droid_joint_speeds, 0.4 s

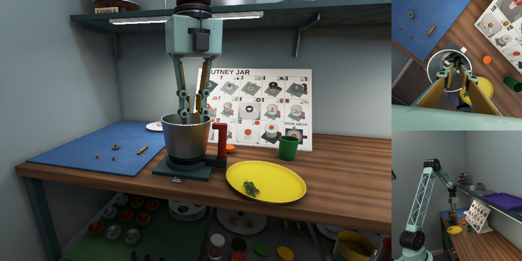R joints 19 29 105 0 46 15, 720 -232 132, 0 0 -100, -56 -83 0, 22. Torso joints 31. Camera 416 180 266, 55 -78 -30, -81 -58 1

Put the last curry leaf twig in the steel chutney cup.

[0.01, -0.09, 0.00, 0.00, 0.09, 0.01, 0.77, 0.000]
